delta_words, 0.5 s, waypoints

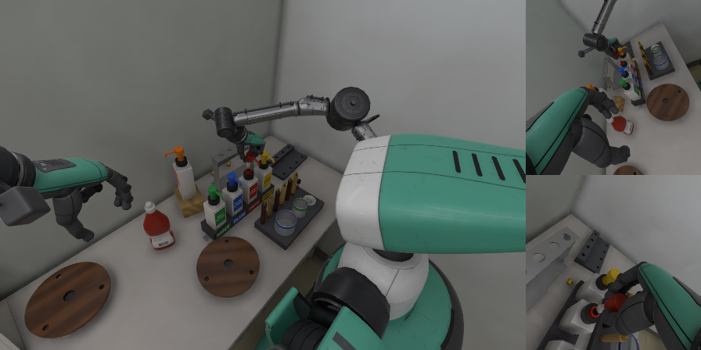R -13 542 655, 3 100 2, 67 -4 74, 15, tips 16 31 124, 23 59 125, 6 63 125, -10 42 59, -21 41 53. L -234 336 237, 0 100 0, -37 0 -93, 53, tips 16 -13 125, 24 -81 126, 7 -81 126, -10 -40 66, -21 -39 60. Base. Camera 800, 5 69 72, 100 -7 0

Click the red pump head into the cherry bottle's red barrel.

R up 10 tipaway 0 close 15t499504499i500498500m500498499r500500500l500500500 L right 0 open 1t500500500i500499500m500500500r500500500l499500499 B500500500
